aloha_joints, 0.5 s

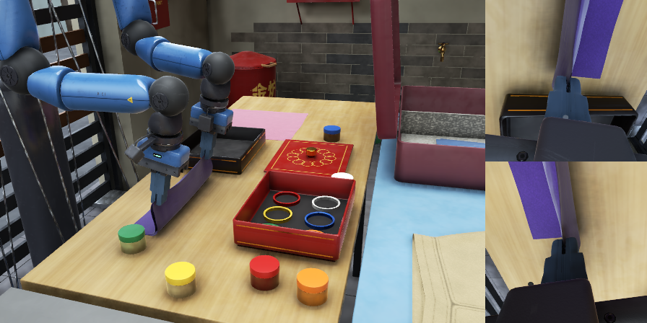R joints -1 -1 91 0 -102 -88, 383 -209 83, -21 0 -98, 98 -1 -21, 2. L joints -26 6 82 5 -99 -64, 386 42 84, -21 0 -98, -98 1 21, 2. Torso joints 840. Base. Camera 838 -968 526, -31 87 -39, 95 32 -4
[-0.460, 0.108, 1.439, 0.091, -1.734, -1.117, 0.02, -0.020, -0.015, 1.581, 0.003, -1.775, -1.536, 0.02, 0.840, 0.000, 0.000, 0.000]

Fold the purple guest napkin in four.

[-0.400, 0.357, 0.901, 0.106, -1.524, -1.201, 0.00, -0.016, 0.223, 1.097, 0.003, -1.612, -1.542, 0.01, 0.840, 0.000, 0.000, 0.000]
